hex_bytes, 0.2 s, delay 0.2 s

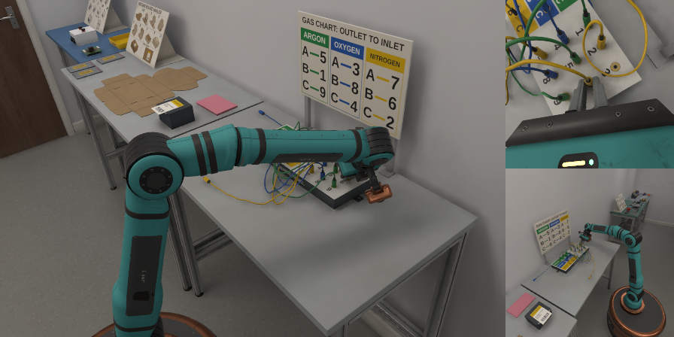R 226 778 1035, -15 82 56, 96 0 26, 13. Base. Camera 1717, -5 57 82, 100 8 0

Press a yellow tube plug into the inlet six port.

800800800800800800C2B800800800
